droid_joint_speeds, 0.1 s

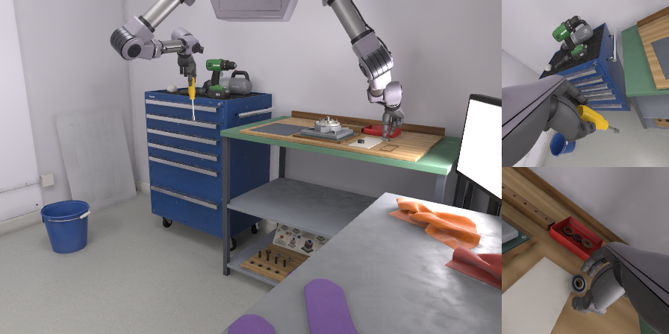R joints -15 35 83 24 -34 26, 380 -530 892, 2 6 -100, 93 -36 0, 51, tips 15 14 124, 23 80 126, 5 80 125, -11 40 67, -27 37 60. L joints -36 40 139 7 -67 44, 321 362 1088, 0 0 -100, -98 -17 0, 20, tips 15 -28 124, 22 -63 125, 5 -63 125, -12 -43 56, -28 -40 50. Torso joints 663. Base. Camera -1446 -301 1243, 94 20 -29, 21 -98 1

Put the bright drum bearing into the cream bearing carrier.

[0.12, -0.11, -0.25, 0.20, 0.14, -0.33, 0.46, 0.000, 0.000, 0.000, 0.000, 0.000, 0.000, 0.000, 0.000, 0.000, 0.000, 0.000, 0.000, 0.000, 0.000, 0.000, -0.02, 0.02, 0.00, 0.00, 0.01, 0.02, 0.94, 0.000, 0.000, 0.000, 0.000, 0.000, 0.000, 0.000, 0.000, 0.000, 0.000, 0.000, 0.000, 0.000, 0.000, 0.000, 0.000, 0.000, 0.000, 0.00]
